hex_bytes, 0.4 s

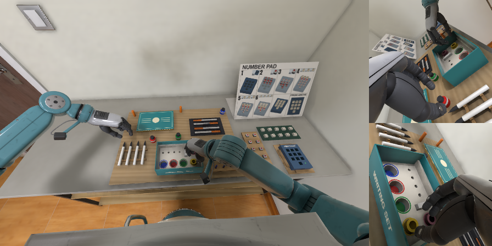R 41 504 223, 0 100 0, -63 0 78, 28, tips 15 25 125, 24 68 125, 7 68 125. L -243 439 289, 20 98 3, -97 20 -13, 17, tips 15 -25 125, 15 -70 125, 6 -43 74. Base. Camera 1391, 0 78 62, 100 0 0

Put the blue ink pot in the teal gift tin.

6658A47057EA84C8CAAF58027F380080080F80080080C800800800800800800800D2F800800800800800800800800800800800800
